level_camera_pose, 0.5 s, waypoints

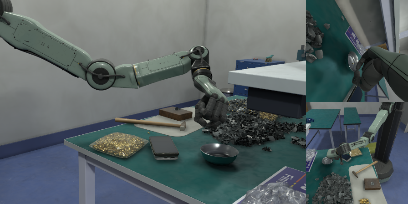R 171 291 951, -34 88 -33, 57 -9 -82, 0, tips 22 45 129, 25 68 131, 8 53 90, -14 49 80. Camera 370, 1 22 98, 100 -4 0
R543573488466588467557491418000t500500500i500500500m500500500r500500500

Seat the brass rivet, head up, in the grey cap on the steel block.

R546578467463585462556488418000r500500501
